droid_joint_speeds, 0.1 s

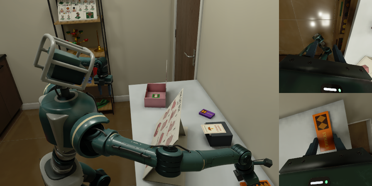R joints 104 68 -125 57 -82 52 21, 529 -647 24, 34 -21 -91, -53 -85 0, 49. L joints 127 67 -109 128 -70 93 -75, 333 258 157, 0 0 -100, 72 -70 0, 50. Torso joints 350. Base. Camera -168 -875 826, 49 72 -49, 81 -58 -5

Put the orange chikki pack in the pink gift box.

[0.55, 0.17, 0.15, 0.30, -0.26, 0.60, -0.08, 0.57, -0.01, -0.03, 0.00, -0.02, 0.00, -0.01, 0.01, 0.55, 0.000, 0.000, 0.000, 0.00]
